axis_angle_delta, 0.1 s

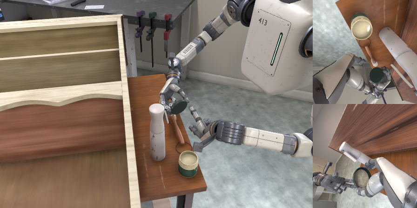R 327 -133 155, -11 98 -19, 96 5 -29, 65, tips 15 8 124, 24 88 126, 6 88 125, -10 42 56, -22 42 50. L 320 -30 165, 6 -100 -1, 17 0 99, 91, tips 15 7 125, 24 -97 127, 6 -101 125, -10 -40 66, -22 -39 60. Camera 686 524 772, -29 -72 -63, -92 39 -2

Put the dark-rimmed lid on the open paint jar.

right position: -0.1 2.7 1.0; rotation: 0.94 0.26 -0.23 8.7; gripper: 5.1; thumb: 0.1 2.3 -0.2; index: -0.1 -1.1 0.0; middle: 0.0 -1.2 -0.1; ring: 0.0 -0.1 0.1; little: 0.1 -0.1 0.0
left position: 0.0 -0.8 -0.2; rotation: -0.15 0.97 0.17 8.8; gripper: 9.1; thumb: 0.0 0.0 0.0; index: 0.0 -0.3 -0.1; middle: 0.0 0.0 0.0; ring: 0.0 0.0 0.0; little: 0.0 0.0 0.0
